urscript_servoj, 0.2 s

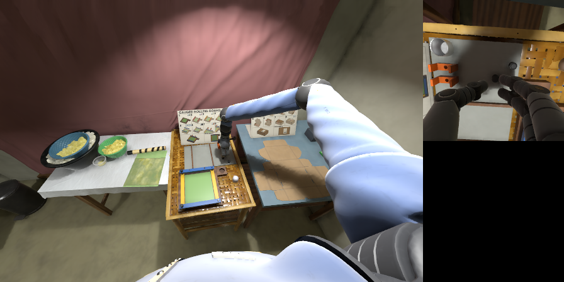R joints 86 30 -120 83 -57 0 -35, 820 -219 77, 0 0 -100, -100 1 0, 20, tips 0 -22 176, 15 20 178, -15 20 178. Torso joints 872. Base. Camera 139 -19 934, 69 -11 -72, -16 -99 0
servoj([1.5011, 0.5159, -2.1015, 1.4448, -1.0011, -0.0011, -0.6183])
rq_move(222)
set_thumb([0.000, -0.022, 0.176])
set_index([0.015, 0.020, 0.178])
set_middle([-0.015, 0.020, 0.178])
set_torso([0.872])
set_base([0.000, 0.000, 0.0000])

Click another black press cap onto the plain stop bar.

servoj([1.4950, 0.5160, -2.1026, 1.4460, -0.9932, -0.0136, -0.6172])
rq_move(221)
set_base([0.000, 0.000, -0.0003])
